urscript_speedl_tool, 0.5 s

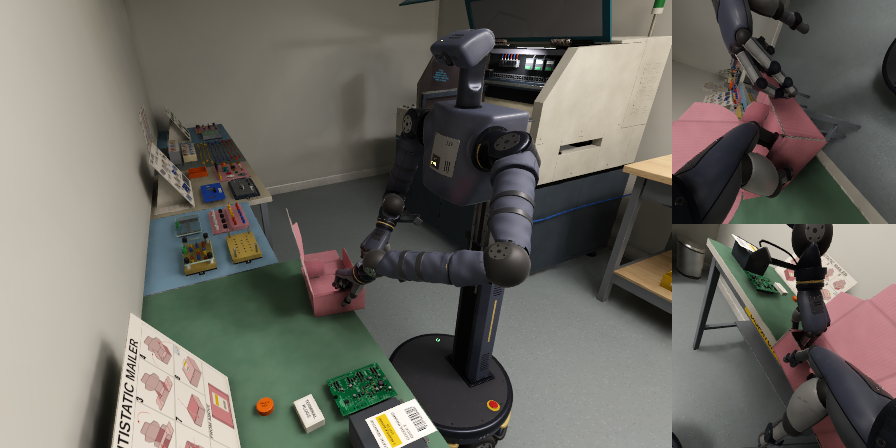R 101 696 1022, -6 99 -9, -61 -11 -79, 96, tips 15 -12 123, 24 106 124, 6 106 125, -10 40 67, -21 39 60. L -10 714 894, -41 90 -11, 21 -2 -98, 3, tips 14 -39 122, 23 -57 123, 8 -56 123, -10 -43 56, -22 -42 51. Base. Camera 1613, -2 45 89, 100 5 0

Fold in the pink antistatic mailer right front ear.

speedl(in_tool([0.000, 0.000, 0.000, 0.00, 0.00, 0.00]), a=5) # right
rq_move(0) # right
set_thumb([0.000, 0.000, 0.000]) # right
set_index([0.000, 0.000, 0.000]) # right
set_middle([0.000, 0.000, 0.000]) # right
set_ring([0.000, 0.000, 0.000]) # right
set_little([0.000, 0.000, 0.000]) # right
speedl(in_tool([0.007, -0.001, 0.015, 0.00, 0.00, 0.00]), a=5) # left
rq_move(255) # left
set_thumb([0.000, 0.000, 0.000]) # left
set_index([0.000, 0.000, 0.000]) # left
set_middle([0.000, 0.000, 0.000]) # left
set_ring([0.000, 0.000, 0.000]) # left
set_little([0.000, 0.000, 0.000]) # left
set_base([0.000, 0.000, 0.000])
